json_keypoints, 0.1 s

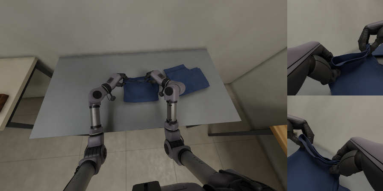R 583 -82 127, 35 52 -78, 77 32 55, 1, tips 14 38 126, 21 55 127, 5 55 128, -11 48 122, -28 48 110. L 591 59 127, 30 -57 -76, -74 36 -57, 0, tips 17 -44 122, 22 -60 126, 5 -58 126, -11 -52 122, -29 -52 110. Base. Head -8 66. Camera 219 -8 689, 40 -6 -91, -14 -99 0
{"right": {"points": [541.0, -143.6, 220.7, 574.8, -85.1, 120.9, 591.3, -78.3, 132.8], "thumb": [13.7, 38.5, 126.0], "index": [21.1, 54.8, 126.6], "middle": [5.0, 54.9, 127.7], "ring": [-10.8, 48.1, 122.3], "little": [-28.3, 48.4, 109.6]}, "left": {"points": [554.1, 127.3, 218.5, 583.0, 62.6, 121.1, 598.2, 55.2, 132.6], "thumb": [17.1, -43.6, 121.7], "index": [21.6, -60.1, 126.3], "middle": [5.0, -58.0, 125.7], "ring": [-11.2, -52.1, 122.3], "little": [-29.1, -52.1, 109.6]}, "base": [0.0, 0.0, 0.000], "head": [-0.139, 1.152]}

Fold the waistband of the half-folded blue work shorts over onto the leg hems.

{"right": {"points": [550.0, -141.8, 216.9, 583.5, -82.9, 117.3, 599.0, -76.7, 128.3], "thumb": [19.8, 79.7, 105.4], "index": [19.0, 32.3, 116.6], "middle": [5.0, 40.2, 120.2], "ring": [-10.3, 47.2, 122.0], "little": [-28.6, 48.3, 109.6]}, "left": {"points": [562.1, 129.2, 213.8, 590.4, 64.6, 116.2, 605.3, 57.3, 127.4], "thumb": [19.2, -67.8, 109.3], "index": [19.6, -38.6, 117.0], "middle": [5.0, -48.0, 120.6], "ring": [-11.3, -50.8, 121.8], "little": [-29.3, -52.0, 109.7]}, "base": [-0.1, 0.0, 0.000]}
